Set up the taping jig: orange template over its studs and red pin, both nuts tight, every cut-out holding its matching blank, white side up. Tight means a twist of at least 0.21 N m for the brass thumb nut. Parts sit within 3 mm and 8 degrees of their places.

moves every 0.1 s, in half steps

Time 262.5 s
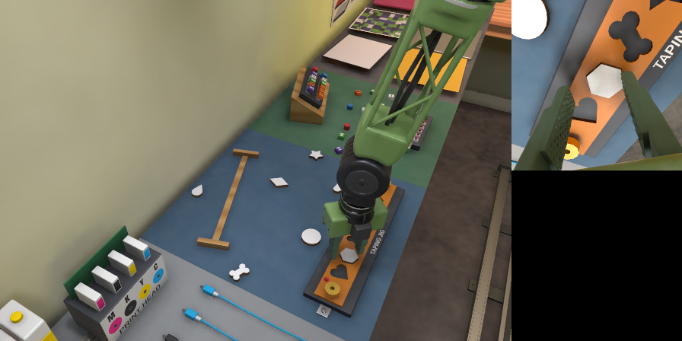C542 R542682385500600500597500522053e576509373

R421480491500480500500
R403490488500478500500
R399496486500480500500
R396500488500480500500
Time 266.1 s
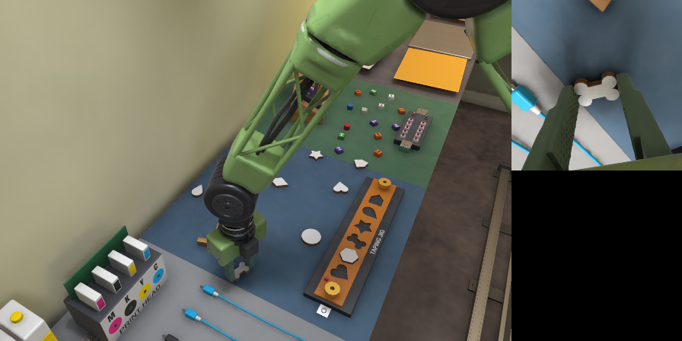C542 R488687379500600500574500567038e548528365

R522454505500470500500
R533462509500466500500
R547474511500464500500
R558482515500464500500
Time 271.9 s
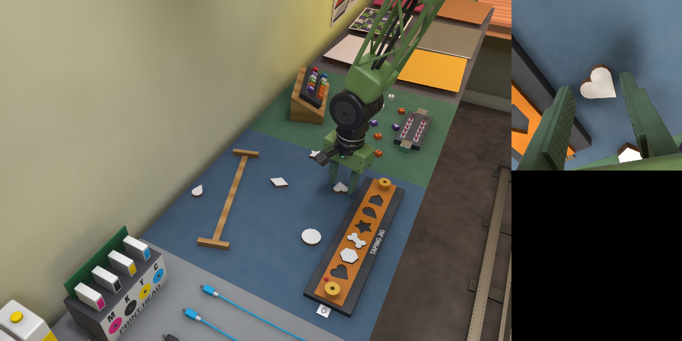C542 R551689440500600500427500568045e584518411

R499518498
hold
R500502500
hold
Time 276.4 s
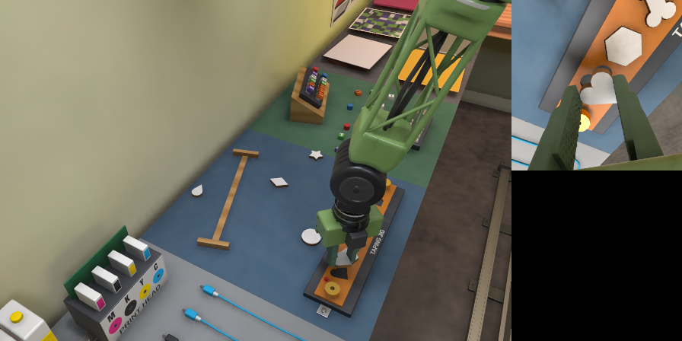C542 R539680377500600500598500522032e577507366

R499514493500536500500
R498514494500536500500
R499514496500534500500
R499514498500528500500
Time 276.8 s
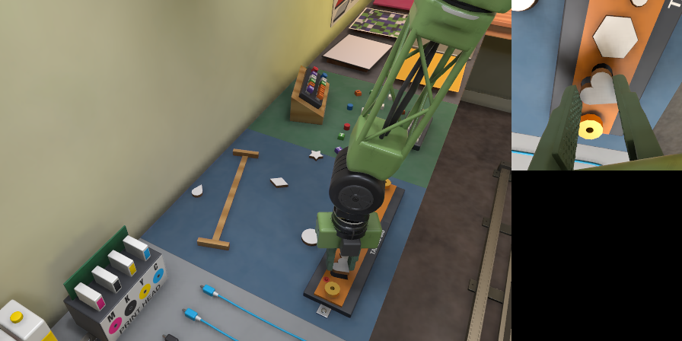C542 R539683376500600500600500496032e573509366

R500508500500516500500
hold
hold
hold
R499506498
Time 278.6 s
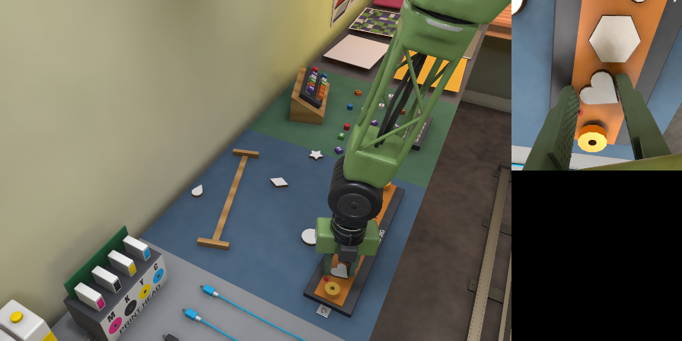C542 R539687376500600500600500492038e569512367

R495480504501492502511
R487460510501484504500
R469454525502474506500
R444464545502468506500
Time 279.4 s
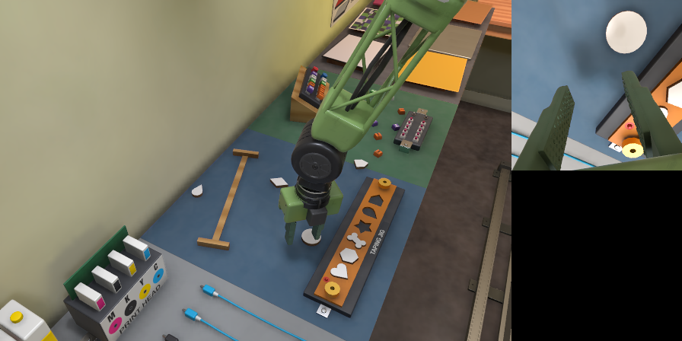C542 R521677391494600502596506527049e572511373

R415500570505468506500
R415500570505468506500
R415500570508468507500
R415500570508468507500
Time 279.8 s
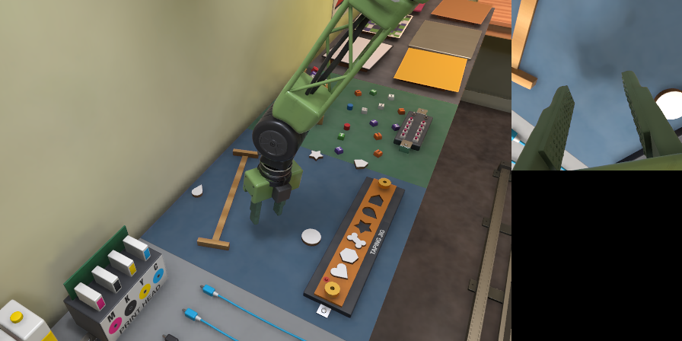C542 R500677408488599504585508552049e566518381

R415500570508468507500
R417500569508468507500
R417500569508468507500
R415502570508468507500
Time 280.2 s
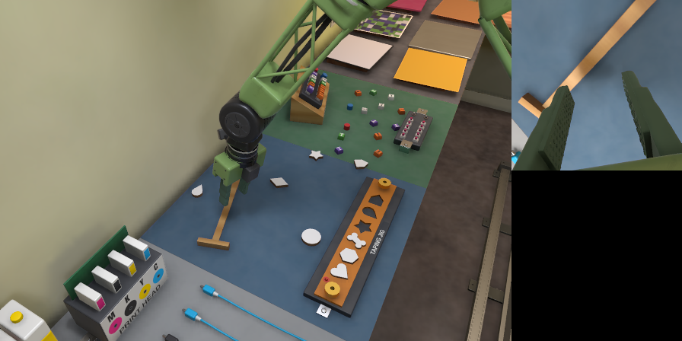C542 R483677421484599505571508570049e559526389

R418504568509468505500
R423508561509466505500
R441518547511466507500
R458532534512468506500
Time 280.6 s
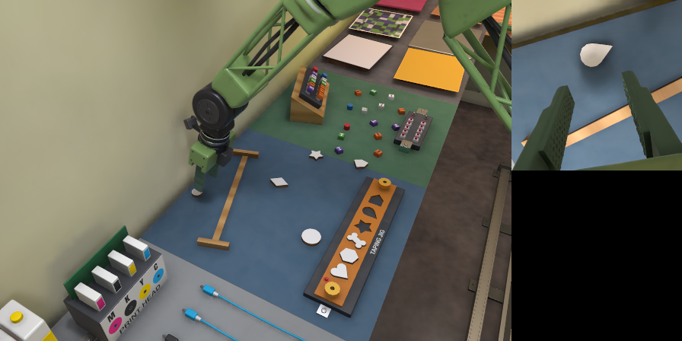C542 R465679437478597507548505588049e551535396

R475534520511470504500
R487536510508474504500
R497520502505486503500
hold
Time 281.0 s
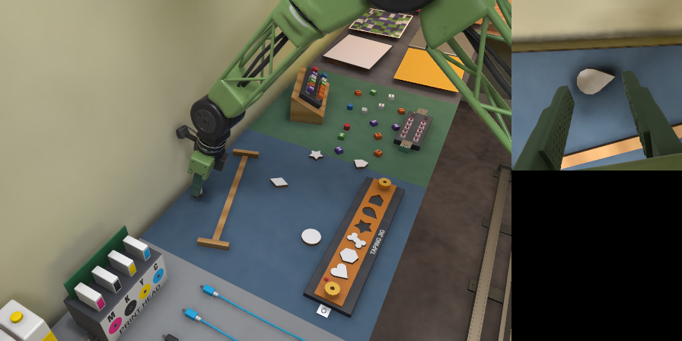C542 R461686440474596509531500595049e548540399

hold
R500502500
hold
R500500500
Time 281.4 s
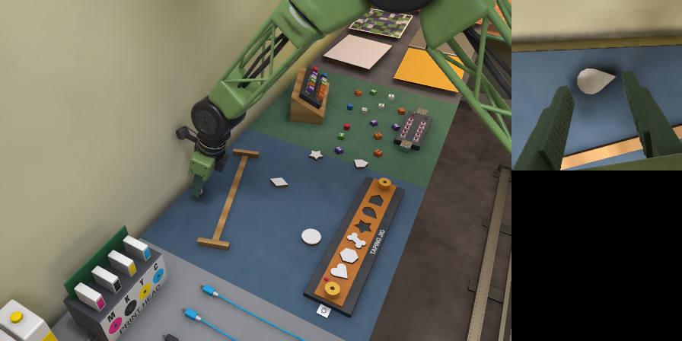C542 R461686439474596509531500595049e547540399

R500504500
R498512501500502500500
R496518501500506500500
R494518502500506500500
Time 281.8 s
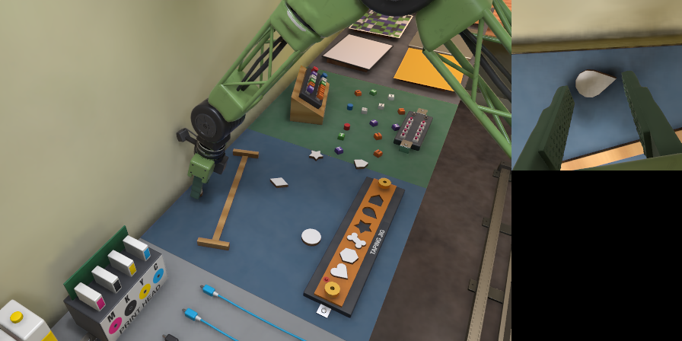C542 R461688439474596509533500594049e546541399

R496514501500504500500
hold
hold
hold
hold
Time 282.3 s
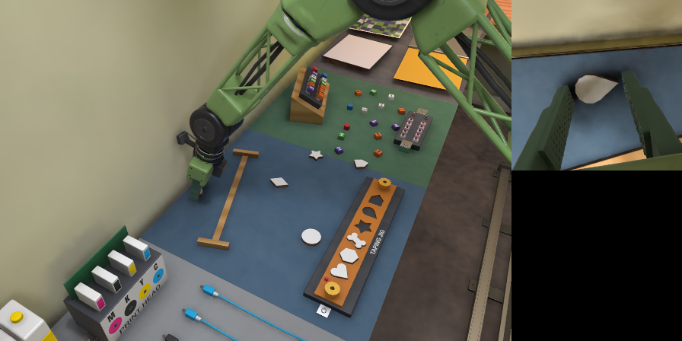C542 R460690440474596510535500594049e545542399

R500500500500500500460
R500500500500500500460
R500500500500500500460
R500500500500500500490
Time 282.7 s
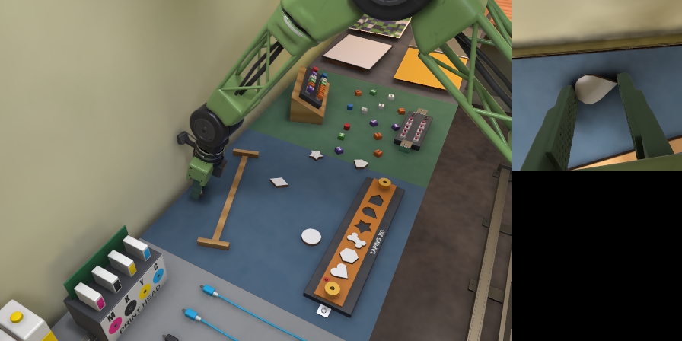C542 R460690440474596510535500594040e545542399

R500500500500500500490
R500500500500500500490
hold
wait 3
R506482501499510498500
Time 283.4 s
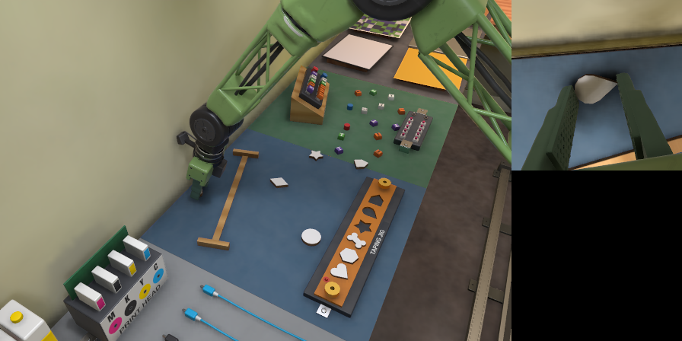C542 R460690440474596510535500594039e545542399

R513466497499520498500
R528462493499528498500
R540474489498532497500
R551482487498534497500
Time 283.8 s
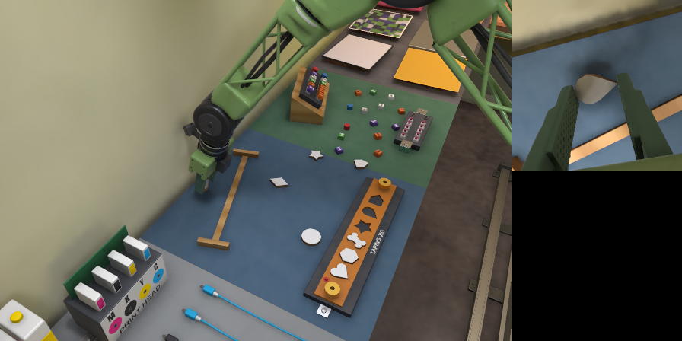C542 R466683438478597513553501585039e550536396

R563488483498534497500
R567496482498532497500
R571500480498532497500
R571502480500534497500
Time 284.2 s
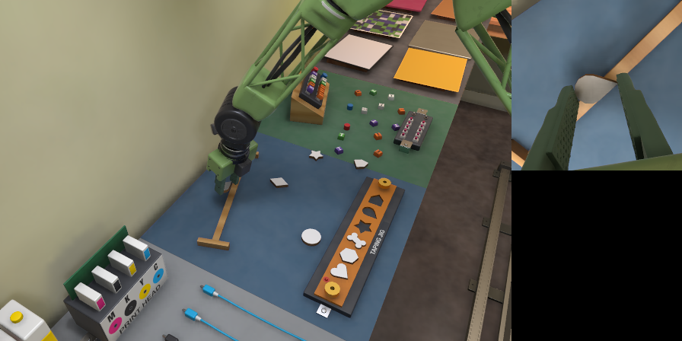C542 R480682434483597516572501569039e556530393

R571498480500534497500
R572500478500534497500
R571500480502534499500
R569500481502534499500
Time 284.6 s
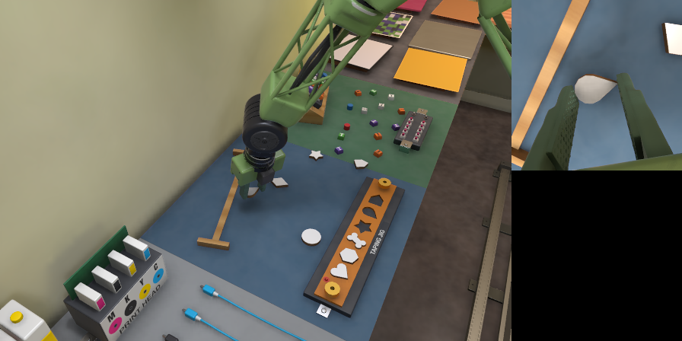C542 R496682430489597521588500548039e561524389

R567502482500534500500
R560506483501534502500
R552510484503534500500
R535520490504532499500
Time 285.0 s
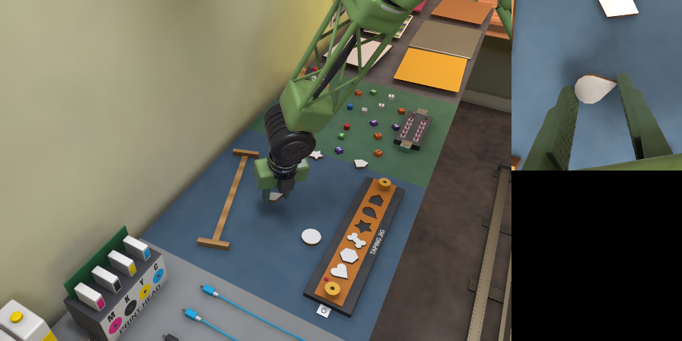C542 R509683426494597524597500525039e564521387

R522526495503532500500
R510532497503528500500
R503530500503520500500
R500520500
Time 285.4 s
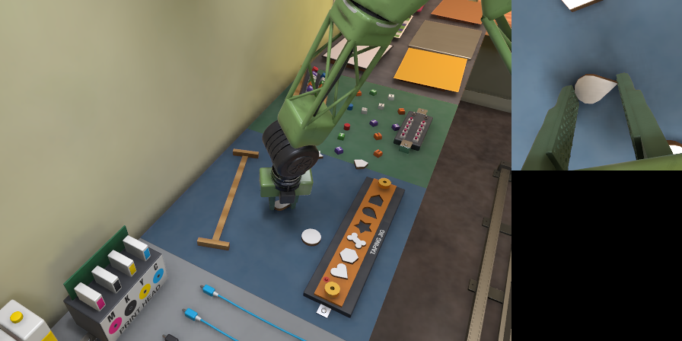C542 R512689425499596528600500505039e559524387

R501506502500504500500
hold
R500500500500500500500
R500500500
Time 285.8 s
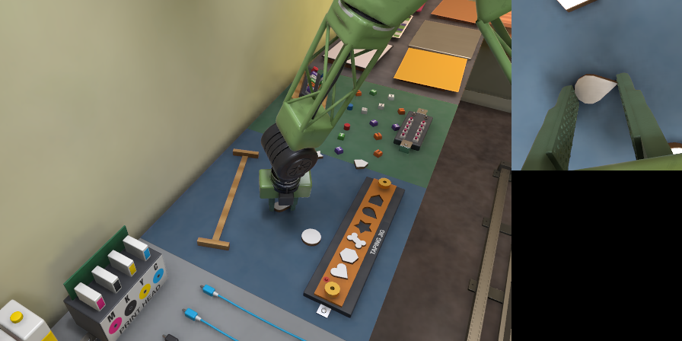C542 R512690425499596528600500503039e559525387

hold
hold
hold
R500500500500500500510
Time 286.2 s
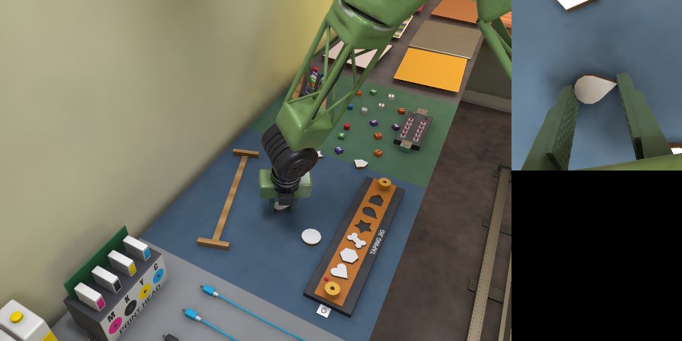C542 R512690426499596528600500503039e559525388

R500500500500500500509
hold
hold
hold
hold
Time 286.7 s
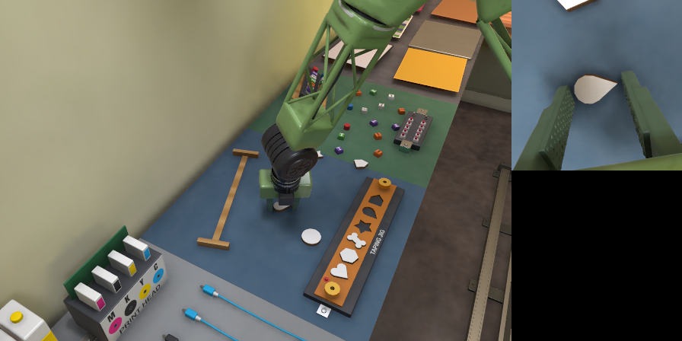C542 R512690426499596528600500503048e559525388

R500500500492500499500
R500500500483500498500
R500502500480500501500
R499502498480500501500
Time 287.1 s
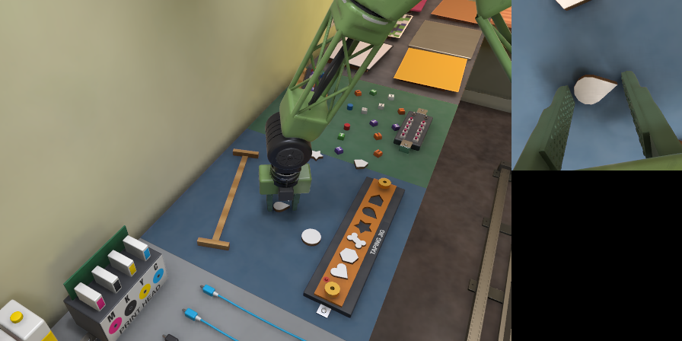C542 R512690425500599516600500503048e560525391

R500500500479500499500
R500500500479500499500
R499498498480500501500
R499498498486500501500
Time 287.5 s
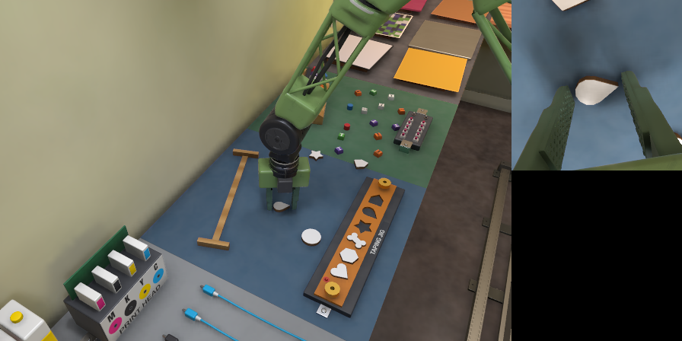C542 R512690425500600502600500503048e562526396

hold
hold
R500500500500500500460
R500500500500500500460
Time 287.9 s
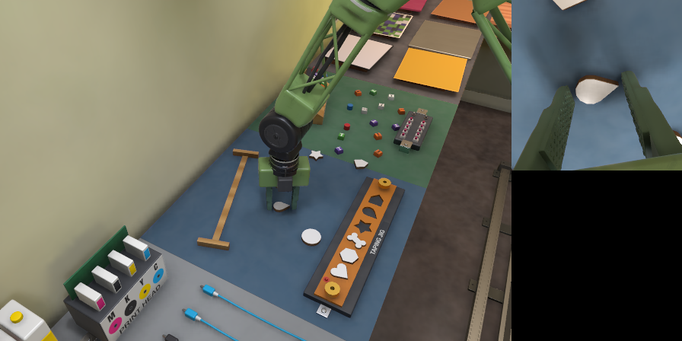C542 R512690425500600500600500503046e562526397

R500500500500500500460
R500500500500500500460
hold
hold
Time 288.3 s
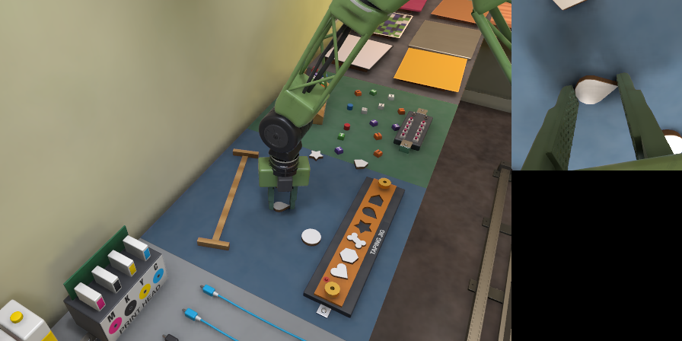C542 R512690425500600500600500503039e562526397

hold
hold
R504480499500512500500
R512460498500522500500
R529456495500530500500
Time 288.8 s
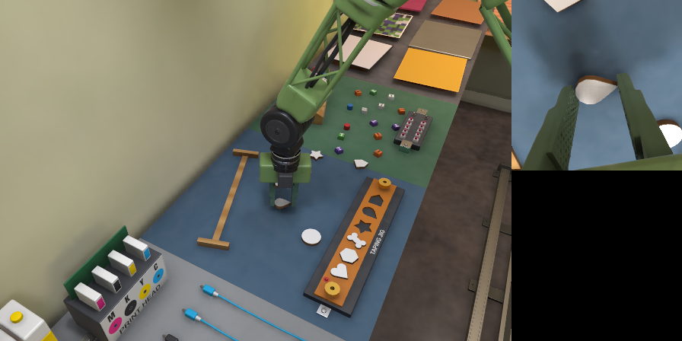C542 R513686425499600500600501495039e565523396

R545466492499536498500
R562478489499538498500
R574488487500536500500
R578496486500536500500
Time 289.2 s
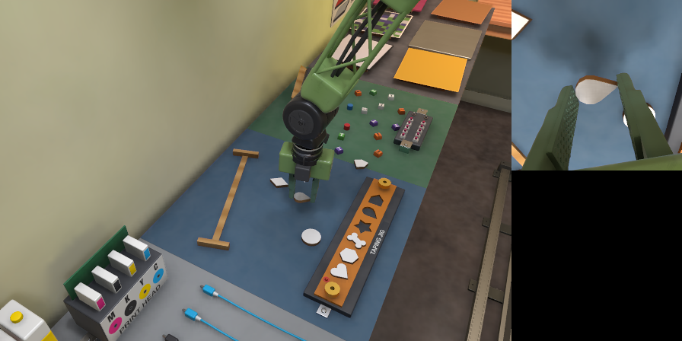C542 R526681423500600500595500468039e575516394

R583498485500538500500
R586500485499538498500
R584500487499538498500
R583500485502536499500
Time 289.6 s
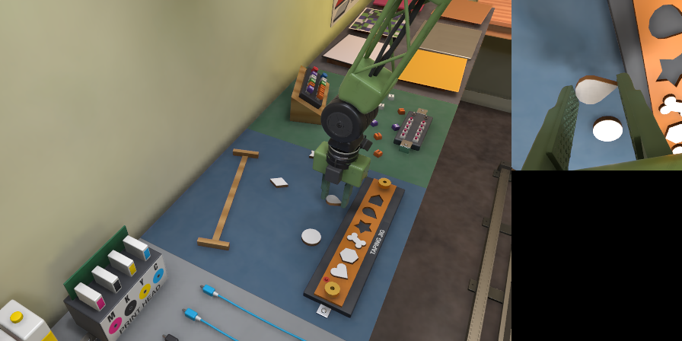C542 R545680420499600500581500442039e583511394

R580502485502536499500
R571504487499538498500
R559506491499536498500
R541512493500534500500
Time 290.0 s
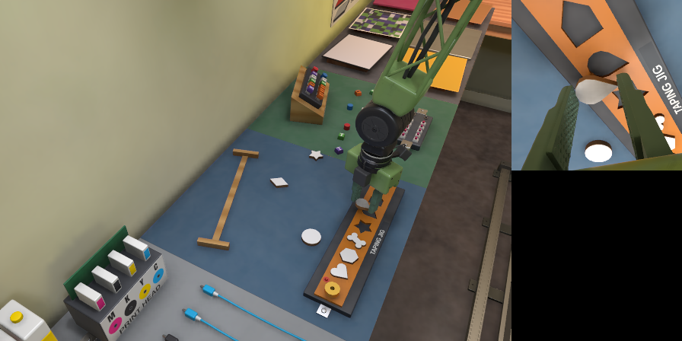C542 R560681417500600500562500422039e590508395

R525514496500530500500
R512510498499518498500
hold
hold
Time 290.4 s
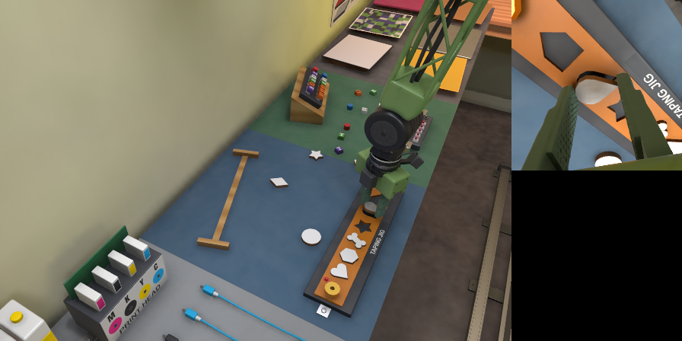C542 R564683416500600500550500413039e590509397

hold
R497508500
R497514500
R498516501
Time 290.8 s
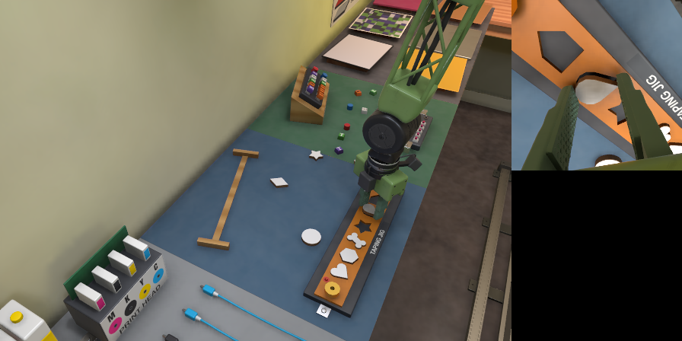C542 R563685416500600500550499413039e588510398

R500512500
R500508500
hold
hold
R500500500500500500510
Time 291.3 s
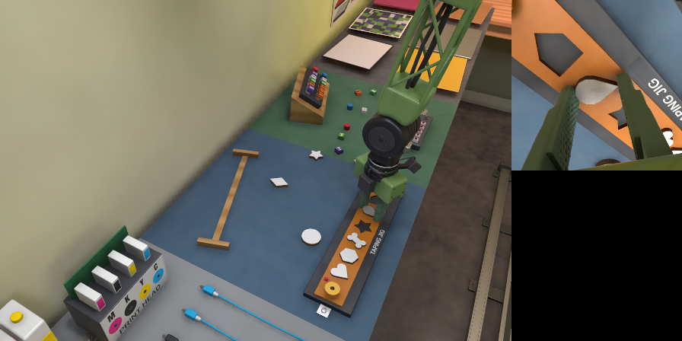C542 R563686416500600500550500413039e586511399

R500500500500500500507
hold
hold
hold
hold
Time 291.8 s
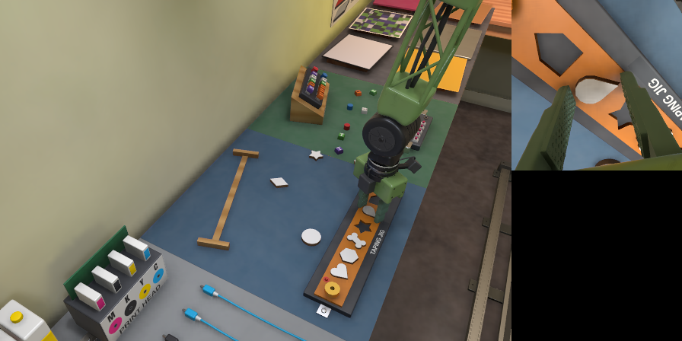C542 R563686416500600500550500413046e586511399

R498486507500508500500
R495472517500518500500
R489470534501526502500
R483480549500530500500
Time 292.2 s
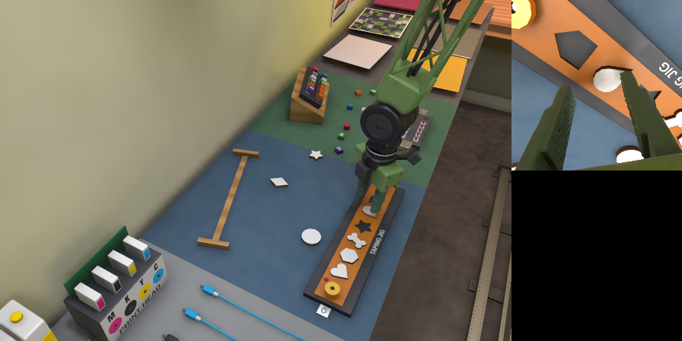C542 R561681422500600500537500407046e591509398

R479490563500530500500
R476496570500530500500
R478502571500532500500
R480506565500532500500
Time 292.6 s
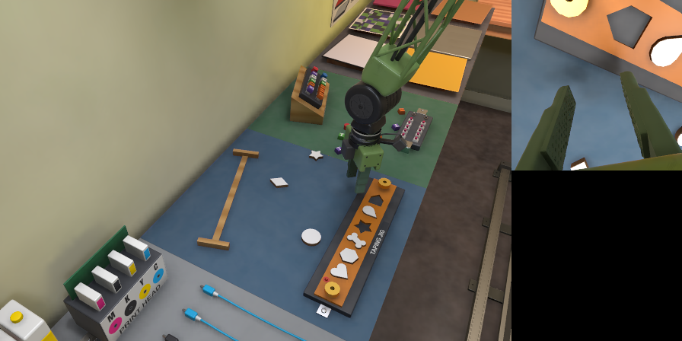C542 R557681437500600499513499401046e591511405

R485510545502528499500
R490514529502522499500
R496510514501512502500
R499504506501504502500
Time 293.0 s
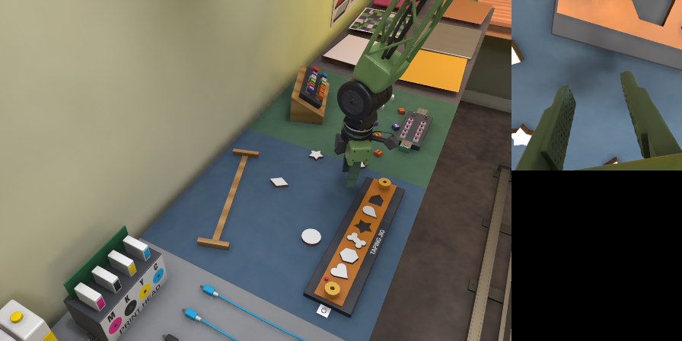C542 R555683442500600500500500400046e590514409

hold
hold
B500498500
B500491500
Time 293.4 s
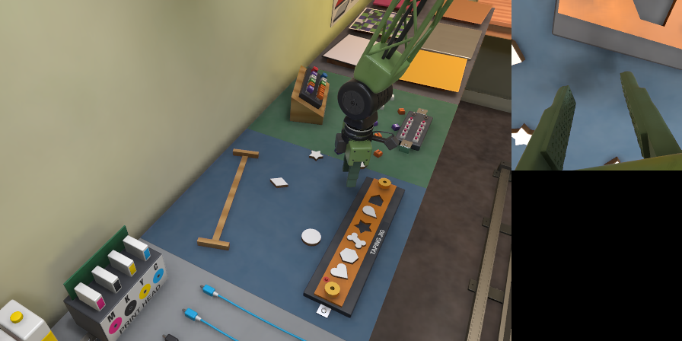C542 R555683442500600500500500400046e590514410

B500477500
B500463500
R501500502 B500455500
B501455500
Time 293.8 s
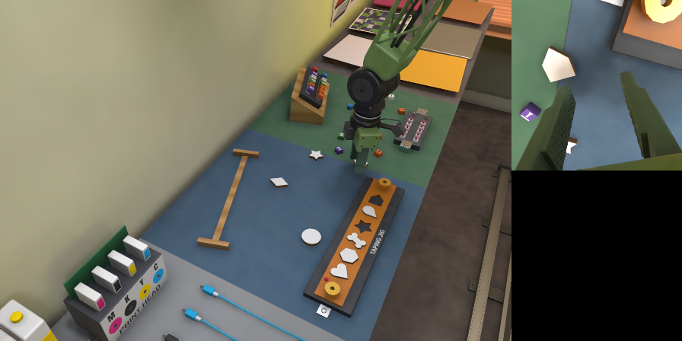C542 R563683457500600500500500400046e597514422

B501463500
B499476500
hold
hold
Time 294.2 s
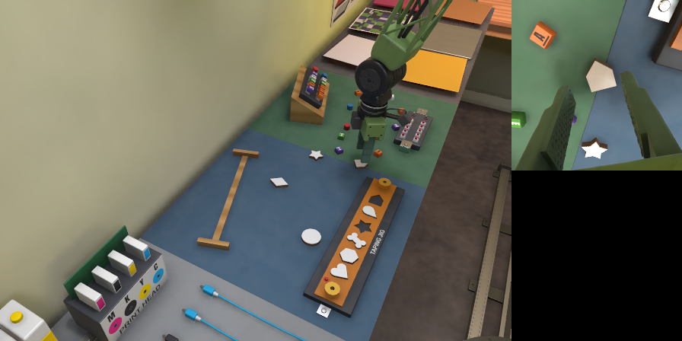C542 R568683464500600500500500400046e603514432

hold
hold
hold
R500516500500498500497
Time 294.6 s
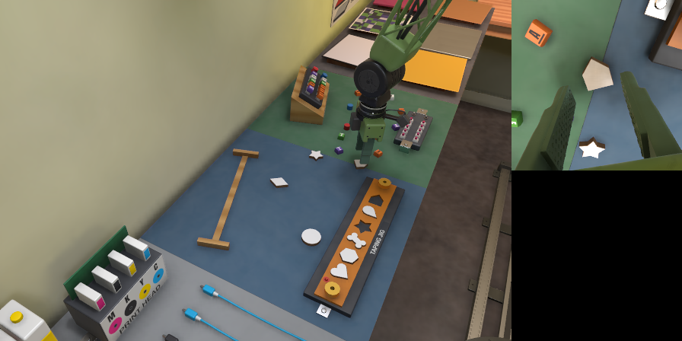C542 R567683464500600500500500400046e602514431

R502532499500496500500
R500538500500496500500
R500528500
R500516500500498500500
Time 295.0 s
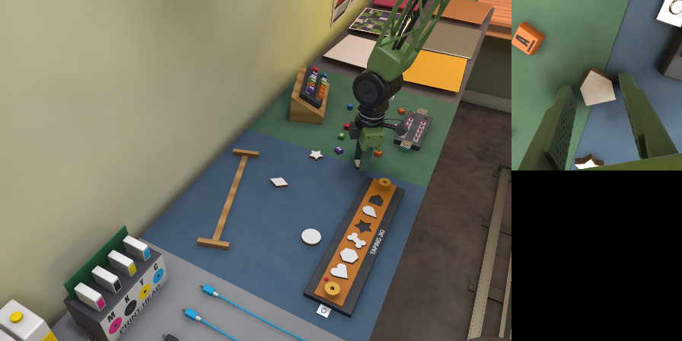C542 R568690464500600500502500400043e598519435

R500506500
hold
hold
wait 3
R499500498
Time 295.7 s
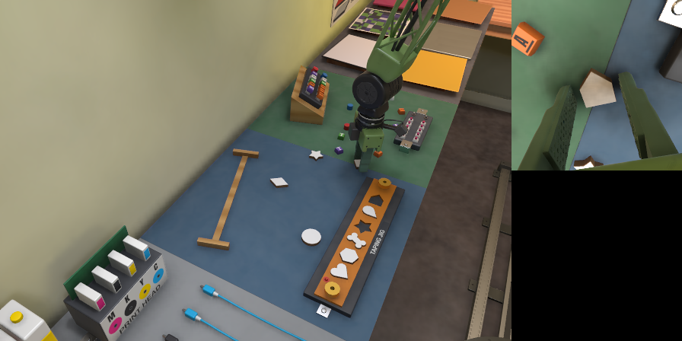C542 R568690464500600500503500400043e598519436

hold
hold
hold
R500500500500500500460
R500500500500500500460
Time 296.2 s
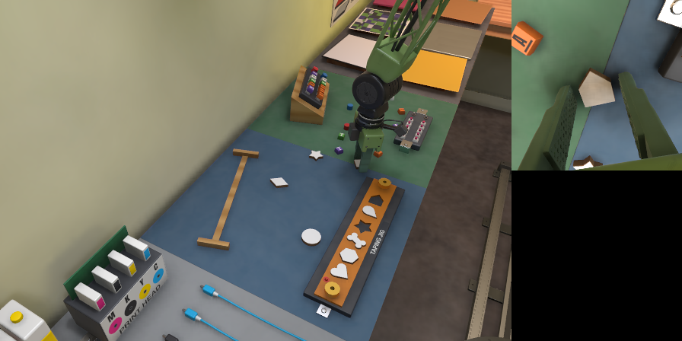C542 R568690464500600500503500400041e597519435

R500500500500500500460
hold
hold
hold
